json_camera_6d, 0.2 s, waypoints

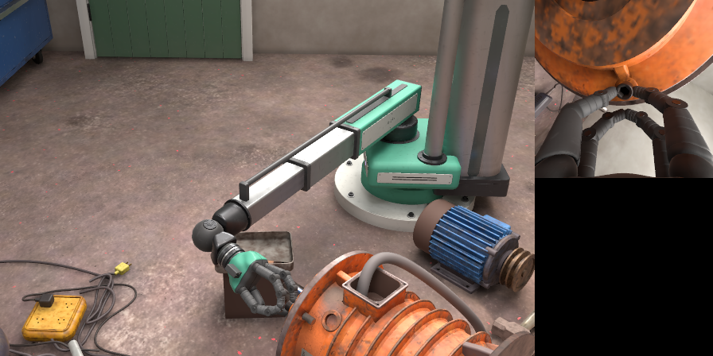R 33 263 1303, 67 54 -51, 49 -84 -24, 17, tips 18 -15 145, 18 17 145, -18 6 143, -18 -4 143. Camera 1184, -1 -86 -51
{"arm": {"position": [0.033, 0.263, 1.303], "rotation": [0.554, 0.088, 0.828, 0.491, -0.838, -0.240], "gripper": 0.017, "thumb": [0.018, -0.015, 0.145], "index": [0.018, 0.017, 0.145], "middle": [-0.018, 0.006, 0.143], "ring": [-0.018, -0.004, 0.143]}}

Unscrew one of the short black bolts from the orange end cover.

{"arm": {"position": [0.037, 0.257, 1.303], "rotation": [0.328, 0.420, 0.846, 0.661, -0.742, 0.112], "gripper": 0.002, "thumb": [0.018, 0.006, 0.134], "index": [0.018, -0.014, 0.129], "middle": [-0.018, -0.020, 0.127], "ring": [-0.018, 0.022, 0.127]}}
